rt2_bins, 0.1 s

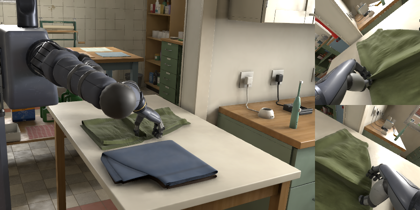R 417 -240 19, -1 21 -98, 100 -8 -3, 60, tips 15 10 124, 21 85 125, 4 85 125, -13 85 122, -28 87 109. L 426 -7 19, 2 -2 -100, -100 0 -2, 2, tips 16 -42 125, 23 -56 127, 4 -61 125, -13 -51 122, -27 -53 110. Base. Camera -237 -1319 502, 52 81 -28, 85 -53 5

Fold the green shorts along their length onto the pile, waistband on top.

0 126 128 128 128 128 128 97 128 128 128 128 128 128 128 127 128 128 128 128 128 128 128 128 128 128 128 128 128 255 128 128 128 128 128 128 128 128 128 128 128 128 128 128 128 128 128 128
